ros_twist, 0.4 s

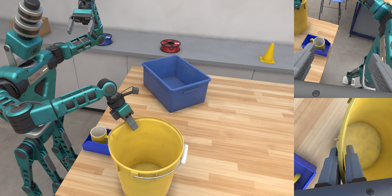R 627 -161 232, 45 7 -89, 67 -68 29, 14. L 264 170 496, 10 -84 -54, -99 -12 0, 94. Camera 829 -829 871, -17 80 -58, 98 22 1

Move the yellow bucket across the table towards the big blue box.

right_twist: {linear: {x: 0.001, y: 0.000, z: -0.001}, angular: {x: 0.00, y: 0.00, z: 0.00}}
right_gripper: {position: 0.000}
left_twist: {linear: {x: 0.000, y: 0.000, z: 0.000}, angular: {x: 0.00, y: 0.00, z: 0.00}}
left_gripper: {position: 0.094}
